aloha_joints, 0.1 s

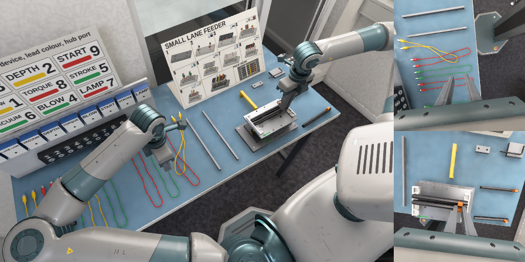R joints 114 57 -107 132 -79 84 73, 449 -271 995, 0 0 -100, -1 -100 0, 13. L joints 106 58 -90 130 106 -95 -17, 450 277 1039, 0 0 -100, -100 0 0, 32. Torso joints 673. Base. Camera 96 315 1775, 47 -23 -85, -50 -87 -4
[1.857, 1.015, -1.569, 2.263, 1.841, -1.660, -0.305, 0.25, 1.988, 0.991, -1.871, 2.298, -1.371, 1.464, 1.275, 0.10, 0.673, 0.000, 0.000, 0.000]

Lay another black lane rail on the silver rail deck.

[1.857, 1.014, -1.568, 2.263, 1.842, -1.660, -0.305, 0.25, 1.986, 0.992, -1.871, 2.298, -1.372, 1.465, 1.274, 0.18, 0.673, 0.000, 0.000, 0.000]
